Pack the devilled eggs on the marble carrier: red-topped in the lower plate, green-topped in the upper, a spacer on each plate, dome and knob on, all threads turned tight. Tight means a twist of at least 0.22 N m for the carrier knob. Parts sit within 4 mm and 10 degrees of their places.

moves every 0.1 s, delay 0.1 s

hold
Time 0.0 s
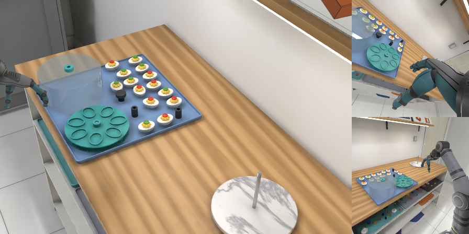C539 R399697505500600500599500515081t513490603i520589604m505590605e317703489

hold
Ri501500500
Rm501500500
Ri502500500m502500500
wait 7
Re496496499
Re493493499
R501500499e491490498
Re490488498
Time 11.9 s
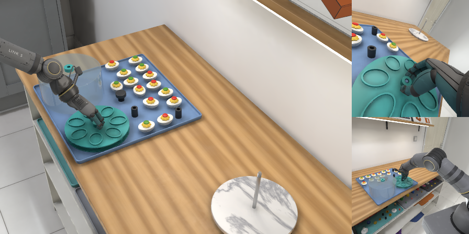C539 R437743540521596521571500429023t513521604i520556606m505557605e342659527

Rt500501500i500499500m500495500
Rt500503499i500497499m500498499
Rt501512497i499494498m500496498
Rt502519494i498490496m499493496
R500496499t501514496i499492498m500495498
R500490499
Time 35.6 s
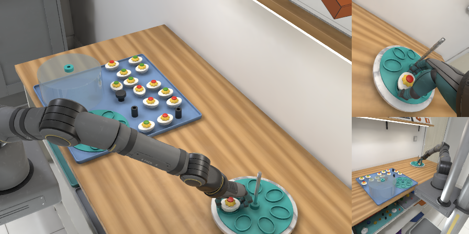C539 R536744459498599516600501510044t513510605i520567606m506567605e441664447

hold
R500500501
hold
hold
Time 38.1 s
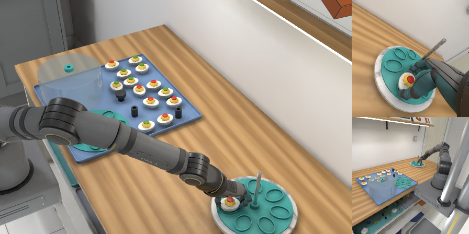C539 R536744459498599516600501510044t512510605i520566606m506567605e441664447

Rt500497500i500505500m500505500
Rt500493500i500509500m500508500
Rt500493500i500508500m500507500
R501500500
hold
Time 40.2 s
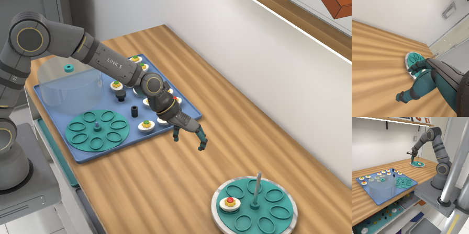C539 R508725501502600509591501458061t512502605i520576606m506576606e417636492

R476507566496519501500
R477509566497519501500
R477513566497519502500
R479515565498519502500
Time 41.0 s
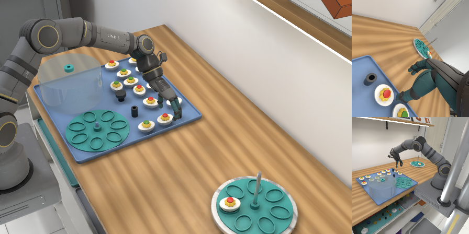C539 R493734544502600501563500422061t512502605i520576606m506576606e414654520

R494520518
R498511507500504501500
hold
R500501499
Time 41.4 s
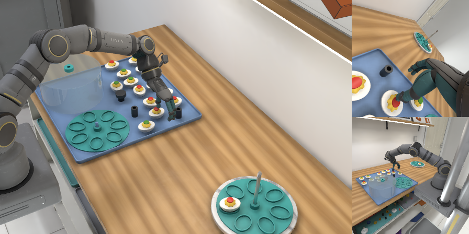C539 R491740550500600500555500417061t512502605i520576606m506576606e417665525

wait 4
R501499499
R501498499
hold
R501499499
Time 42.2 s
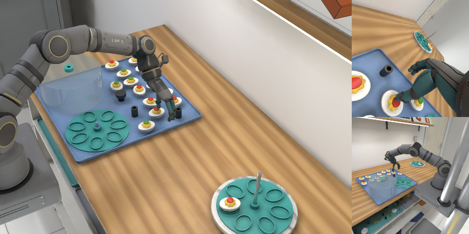C539 R491740550500600500555500417061t512502605i520576606m506576606e417665525

hold
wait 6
R494495506502496497500t500502500i500499500m500497500
R487492512505491494500t500503500i500497500m500495500
R482489517507486491500t500503500
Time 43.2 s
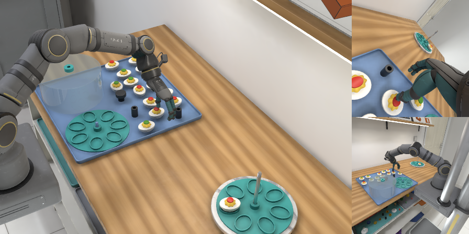C539 R490740551501600501557500418059t512503605i520576606m506574606e416665525

R481491517509484489500t500503500i500497500
R484499514509484490500t500503500i500497500
R488508510507487493500t501500500i500501500m500499500
R493509505505492496500t500501500i500501500m500498500
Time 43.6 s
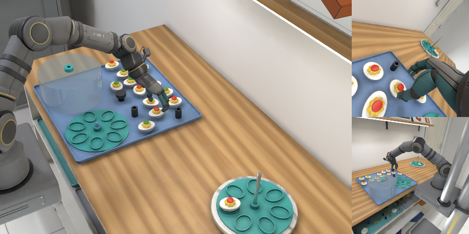C539 R484738557512599512571500430053t512506605i520572606m506571606e406655524

Ri500499500m499500500
Rt500502500i500500499m500499500
hold
Ri500499500m500501500
Rt500502500m500500499
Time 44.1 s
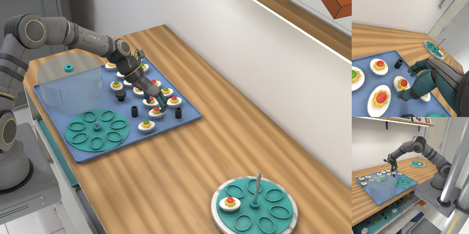C539 R483740559514598516574500433051t513508605i520572605m505570606e403654524

R501503499t500501500m500501500
R502508499499500500500i500499500
R502513499
R501515499
R501515500
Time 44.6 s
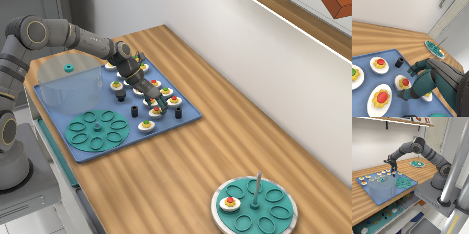C539 R484743558514598515574500433050t513508605i520571605m505571606e404655525

R500515499
R501512499
R500507499
hold
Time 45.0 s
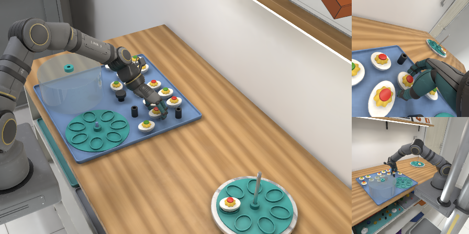C539 R484747558514598515574500433050t513508605i520571605m505571606e404658526

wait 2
Rt500502500i500497500m500497500
Rt500504500i500495500m500495500
Rm500495500
Rt500504500i500495500m500494500
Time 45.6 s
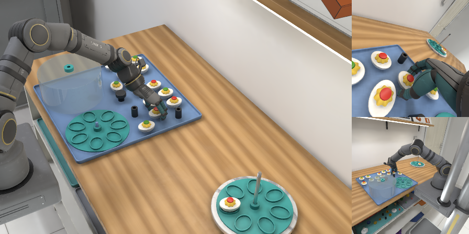C539 R483748559514598515574500433046t513510605i520568605m505568606e404659527

Rt500504500i500495500
Rt500501500i500499500m500499500
R501499499t500503500i500499500m500498500
R501494499m500498499
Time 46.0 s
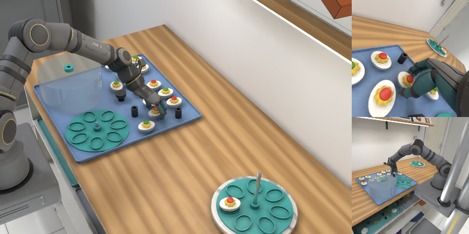C539 R483748558514598515574500433037t513514605i520563605m505563606e404659527

R501487499t500503499i500498499
R502476496i500498500m500498500
R505468490500498500500t500503500m500498500
R513464477500497500500t500502500
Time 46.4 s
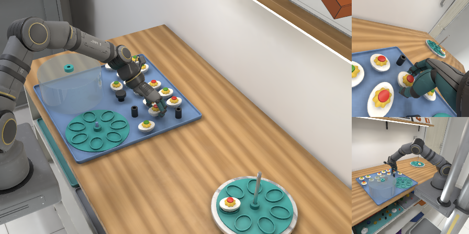C539 R484744558514598515574500433034t513515604i520563605m505561605e404657526

R521464462500495500500i500498500
R527469450500494500500t500502500m500498500
R529475444500493500500
R531481441500494500500
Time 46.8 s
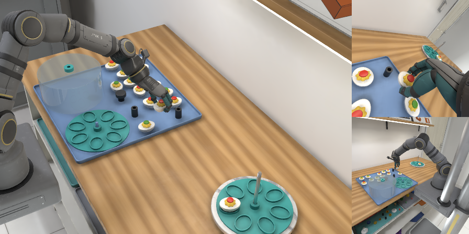C539 R489732548513598516578500437033t513516605i520562605m505561605e404647518

R532485440500494500500
R533487439500494500500
R533489438500494500500
R532491438500494500500
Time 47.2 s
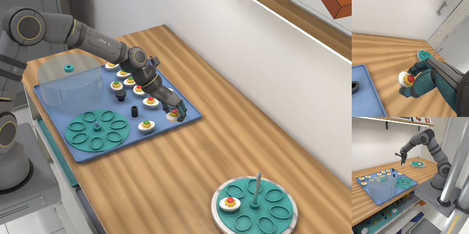C539 R500727528512598517582500443032t513516605i520562605m505560606e409641508

R532493438500494499500
R532496438500494499500
R533497438500494500500
R533498438500494500500
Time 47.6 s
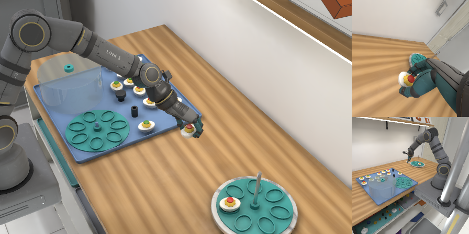C539 R511724507511598518586500449032t513516605i520562605m505560606e416638498

R533499438500494500500
R533501438500494499500
R533503438500494499500
R533505438500494499500
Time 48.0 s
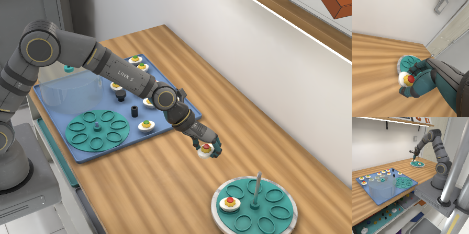C539 R522724487509598518590500456032t513516605i520562605m505560606e425640485

R532507438500494500500
R532511438500494500500
R531514440501494500500
R529520444501494499500
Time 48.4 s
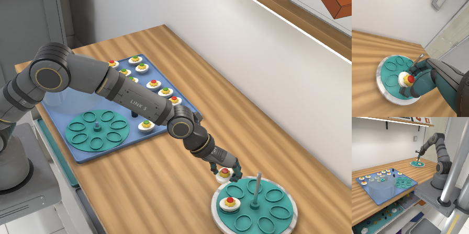C539 R533727466507598518593500462032t513516605i520562605m505560606e434646469

R525524450500494499500
R518527463500495499500
R512526476
R506519489
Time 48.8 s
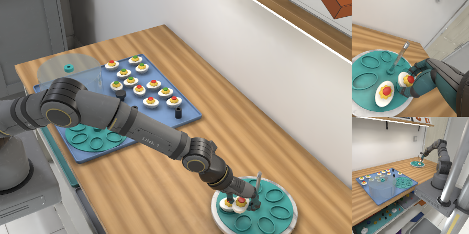C539 R542734449506598519595500469032t513516605i520562605m505560606e441659455

hold
hold
R500501500
R500500500500499500500
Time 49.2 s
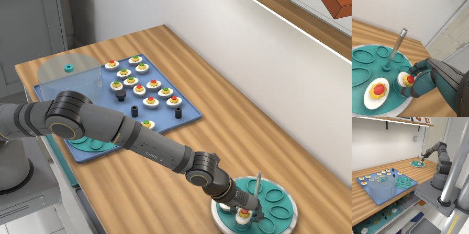C539 R544739446507598520595499470032t513516605i520562605m505560606e443664453

R500500500
hold
hold
R500504502499502500500
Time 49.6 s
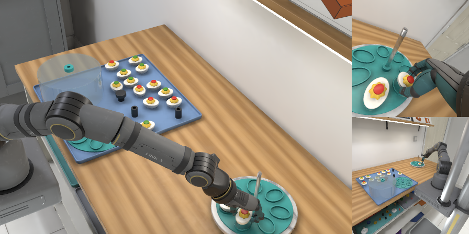C539 R544739446507598520596499471032t513516605i520562605m505560606e443664452

R501507502497504499500
R501509502497504499500
R501509501498503499500
R500509501
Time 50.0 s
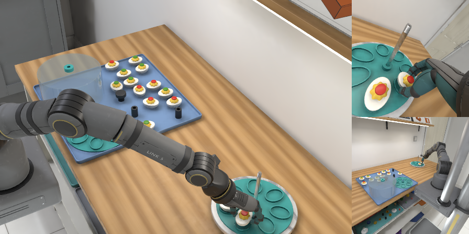C539 R544741446508598517595498467032t513516605i520562605m505560606e444664455

R500509500
hold
hold
hold
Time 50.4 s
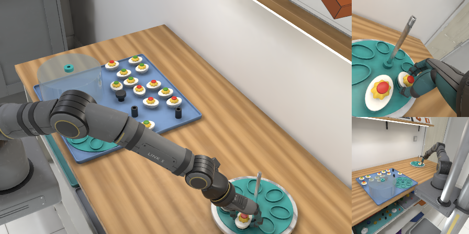C539 R544744446508598517594498467032t513516605i520562605m505560606e444665455

hold
hold
R500500501
hold
R499500501
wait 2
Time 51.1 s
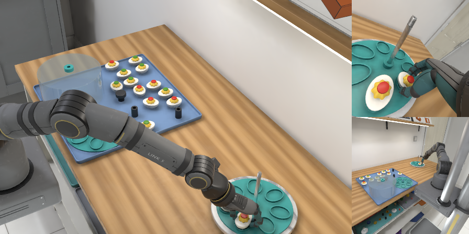C539 R544744446508598516594498467032t513516605i520562605m505560606e444665455

R500500501
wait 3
Rt500501500
Rt500499500i500501500m500501500
Rt500496500i500505500m500506500
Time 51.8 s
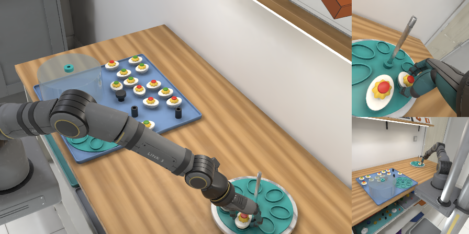C539 R544744447508598516594498467033t513516605i520562605m506561606e444665455

Rt500493500i500508500m500509500
R500500500t500494500i500507500m500508500
R500499500
R500494500
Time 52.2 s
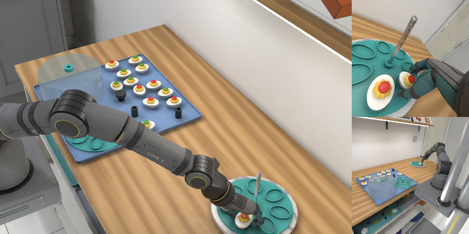C539 R544744447508598517594498467046t513510605i520569605m506569606e444665456

R499487500
R497479500
R493473501500499501500
R485470508499492501500
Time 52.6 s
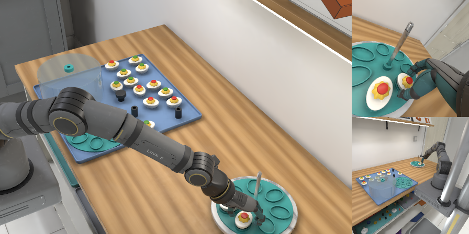C539 R543741447508598516594498467049t513508605i520570605m506570606e443663456

R477471517498485501500e477471488
R472475528497479501500e475472487
R471479537496477501500e476475490
R472484544496476501500
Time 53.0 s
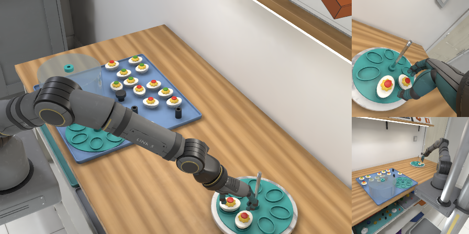C539 R537732451506599515598498480049t513508605i520570605m506571606e437654453

R473487549496476501500
R474490552496476501500
R475492555496476500500
R475494556496476500500
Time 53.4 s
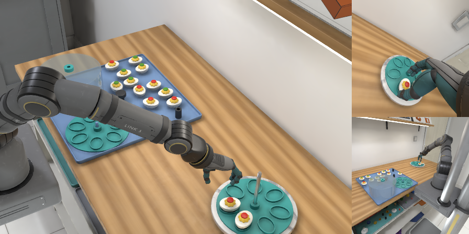C539 R527727467501599511600498507049t513508605i520570605m506571606e430647452

R475495557496476500500
R475496558496476500500
R476497559497476499500
R476498561497476499500
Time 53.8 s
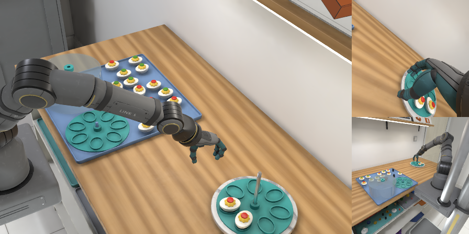C539 R519725486499600506594499535049t513508605i520570605m506571606e428644454

R477499561497476499500
R477500562497476498500
R477501561497476498500
R477502561497476498500
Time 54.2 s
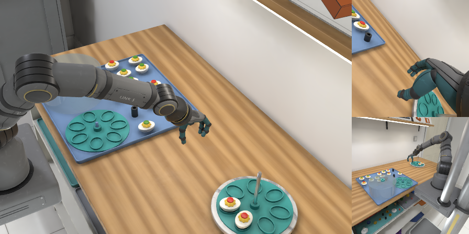C539 R511724506500600502580499560049t513508605i520570605m506571606e428643458

R477502562497476498500
R478503562498476497500
R478503562498477497500
R478504561498477497500
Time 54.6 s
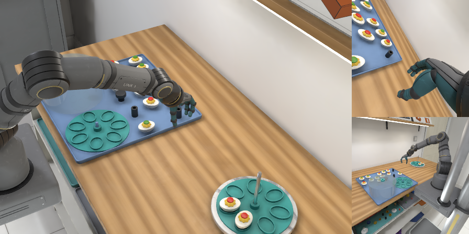C539 R503725527503600498560500580049t513508605i520570605m506571606e431645463

R478504561498477497500
R478505560499476496500
R479506560499476496500
R479507559499476496500
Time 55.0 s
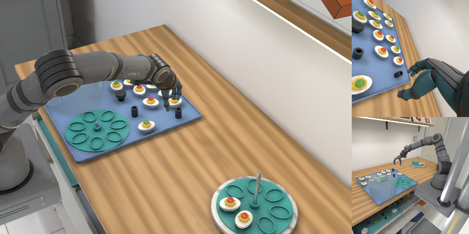C539 R496727548507600497536500593049t513508605i520570605m506571606e437649471

R480508558499476496500
R480509557500477496500e516530529
R481509556500477496500
R482511554501477496500
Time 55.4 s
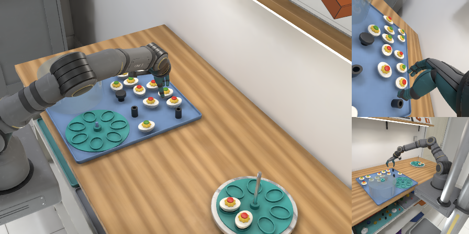C539 R489729568512599499509500600049t513508605i520570605m506571606e442657481

R483512552501476496500
R484514548501476496500
R485516544501477496500
R488518535501480496500
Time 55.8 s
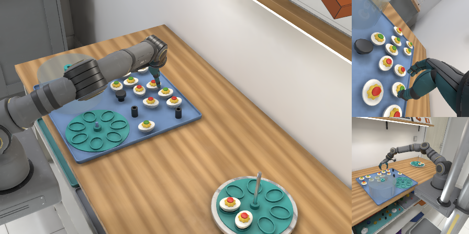C539 R483733586516599503481500598049t513508605i520570605m506571606e445670494

R491519526501484497500
R495514514501490498500
hold
R499502501
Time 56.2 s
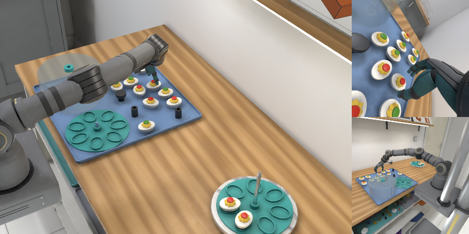C539 R480739597519598507461501592049t513508605i520570605m506571606e443681504

hold
R500499500
hold
hold
hold
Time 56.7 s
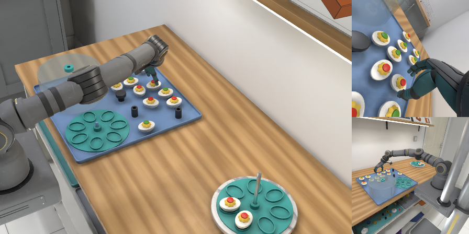C539 R479740597519598508460500592049t513508605i520570605m506571606e443681505

hold
hold
R500499498
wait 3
R501504499m500499500
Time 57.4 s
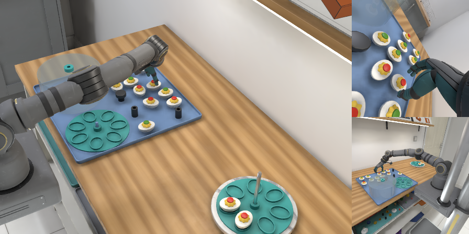C539 R479740597519598508460500592049t513508605i520570605m506571606e443681504

R501509499
R501513499500499500500
R501515499t500501500
R501515499
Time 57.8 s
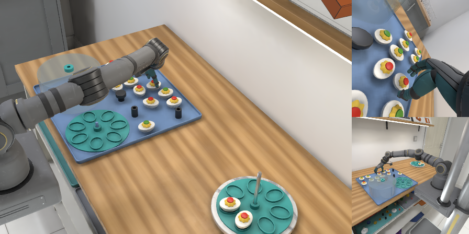C539 R480743597519598508460500591049t513508605i520570605m506570606e443682505

R501513499
R500508499
hold
hold
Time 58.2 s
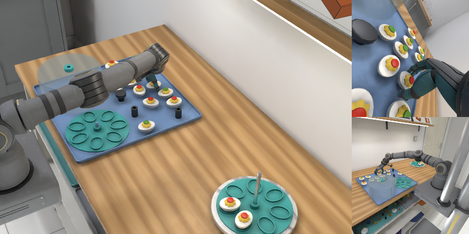C539 R480747597519598508459500591049t513509605i520570605m506570606e443685505

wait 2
Rt500504500i500495500m500494500
hold
Rt500504500i500495500m500494500
Rt500504500i500495500
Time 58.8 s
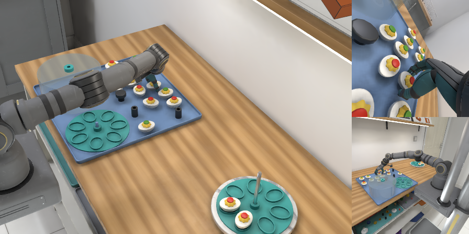C539 R480747597519598508459500591042t513511605i520567605m506566606e443685505

Rt500501500i500499500
Rt500503500i500499500m500497499
R500496500i500499500
R500491500m500497499
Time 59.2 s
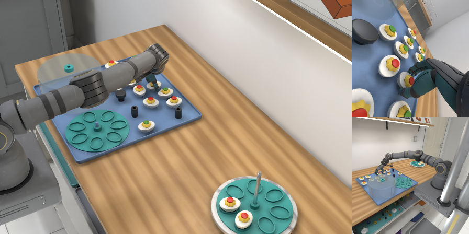C539 R480747597519598508459500591037t513514605i520564606m506563606e443685505

R501482498501501500500t500503499i500498499m500497499
R503473494501503500500i500498500
R508467484500507500500m500497500
R515466470500512500500
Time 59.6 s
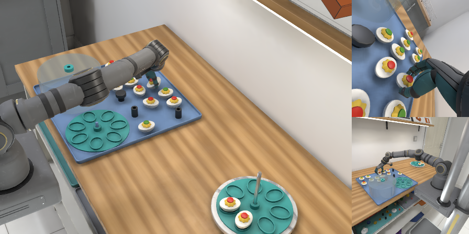C539 R480743596519598508460500592034t513515604i520562605m506561605e444682504

R521470457500516501500t500503500
R525476447500518501500
R527481442500519501500
R528486440500518500500t500502500
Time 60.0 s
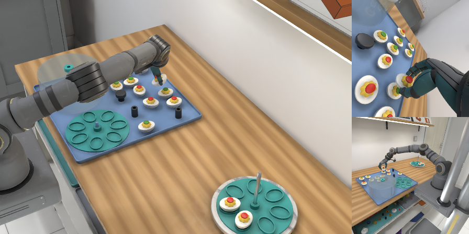C539 R486732584520598505476500597033t513515604i520561606m506561606e446670492

R529489440500518500500e496477458
R530491440499517500500e495482461
R530493439499517501500
R530495439499517501500
